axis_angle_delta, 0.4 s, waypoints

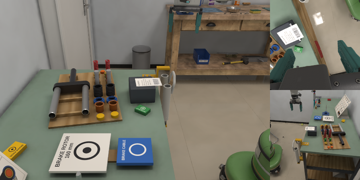R 601 -211 312, 0 0 -100, -90 43 0, 94. Base. Camera 1066 623 558, -26 -83 -49, -95 30 0

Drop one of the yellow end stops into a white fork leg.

position: 0.0 0.0 0.0
base: 5.4 -1.5 1.3
